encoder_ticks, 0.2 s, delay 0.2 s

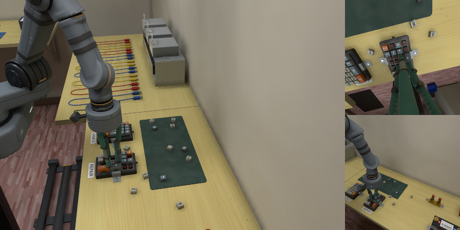R joints -31 66 24 135 -5 24 -72, 415 -69 46, 1 0 -100, 50 -87 0, 25. Torso joints 774. Base. Camera 486 -831 687, 14 83 -54, 98 -17 -1
1693,2798,2324,3583,1992,2319,1234,25,774,0,0,2048

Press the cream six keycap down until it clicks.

1694,2797,2324,3583,1993,2320,1232,7,774,0,0,2048
